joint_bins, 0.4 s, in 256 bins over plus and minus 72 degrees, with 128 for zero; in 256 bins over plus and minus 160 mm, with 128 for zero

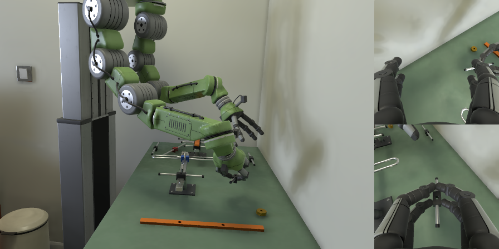R joints 23 5 37 43 88 -117 28, 538 -181 97, 15 75 -64, 98 -20 0, 0, tips 18 -8 146, 18 5 146, -18 16 146, -18 -15 146. L joints -25 -23 51 77 20 -71 109, 562 -21 175, 64 -30 -71, -42 -91 0, 126, tips 18 74 147, 18 -74 147, -18 -74 147, -18 74 147. Torso joints 807. Base. Camera 611 -1131 444, -24 95 -20, 97 26 4

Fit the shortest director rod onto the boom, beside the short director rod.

128 128 128 128 128 128 128 0 128 128 128 128 128 128 128 128 128 128 128 128 128 128 128 128 128 128 128 255 128 128 128 128 128 128 128 128 128 128 128 128 128 129 160 125
